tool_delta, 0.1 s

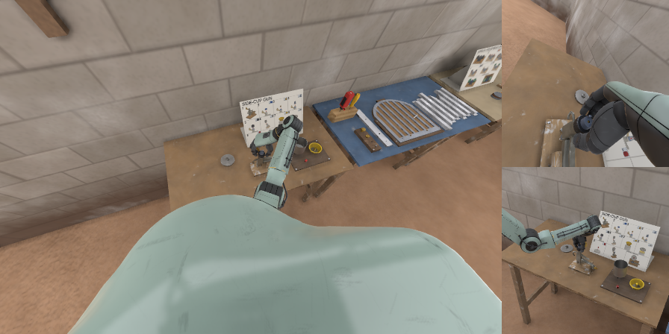R 60 778 530, 0 100 0, -98 0 21, 41, tips 20 26 149, 30 87 150, 8 86 150, -13 49 79. Base. Camera 942, 0 87 49, 100 0 0

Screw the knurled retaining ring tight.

R501500499500501500499t500500500i500500500m500500500r500500500 B500500500
